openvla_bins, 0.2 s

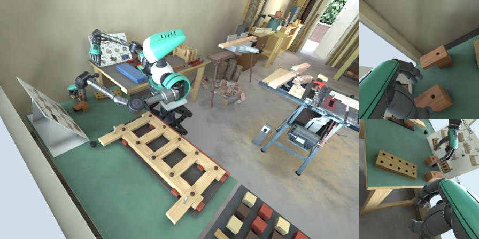R -661 -465 1419, -17 75 64, 14 66 -73, 31, tips 15 24 125, 23 69 126, 6 70 125, -10 40 66, -22 39 59. L -663 -148 1153, -18 74 65, 86 44 -27, 55, tips 15 -12 124, 24 -82 125, 6 -82 125, -10 -40 66, -21 -39 60. Base. Camera 849, 16 -74 -65

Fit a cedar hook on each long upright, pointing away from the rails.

128 128 128 128 128 128 84 128 128 128 128 128 128 128 128 128 128 128 128 128 128 128 128 128 127 128 128 128 147 128 128 128 128 128 128 128 128 128 128 128 128 128 128 128 128 128 128
